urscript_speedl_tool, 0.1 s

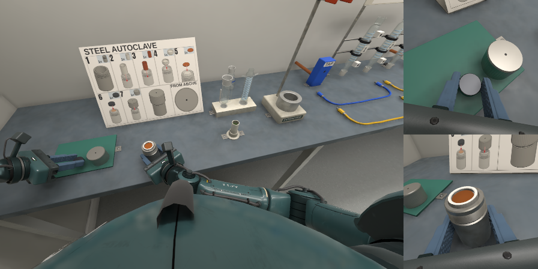R -175 461 312, -66 30 69, 73 0 69, 49. L -424 463 282, 40 68 61, 84 1 -55, 33. Base. Head -7 49. Camera 492, 0 76 65, 100 0 0

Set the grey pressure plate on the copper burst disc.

speedl(in_tool([0.000, 0.000, 0.000, 0.00, 0.00, 0.00]), a=5) # right
rq_move(164) # right
speedl(in_tool([0.112, 0.027, -0.075, 0.00, 0.00, 0.00]), a=5) # left
rq_move(197) # left
set_base([0.000, 0.000, 0.00])
set_head([0.00, 0.00])
